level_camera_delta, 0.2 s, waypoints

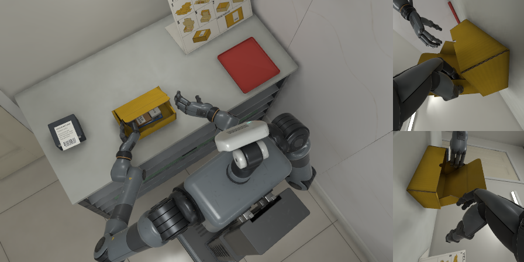R 14 1423 645, -34 43 84, -92 -31 -22, 78, tips 17 -1 124, 28 93 125, 6 93 125, -17 91 122. L -256 1456 540, -51 9 86, -85 14 -52, 0, tips 17 -41 122, 24 -54 123, 6 -56 124, -14 -58 119. Base. Camera 1572, 3 94 33, 100 -4 0

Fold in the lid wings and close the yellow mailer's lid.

R504490515476512502506t500497500i500504500m500504500r500504500 L500500500500500500500t504479490i499513494m500506497r500501500 B500500500
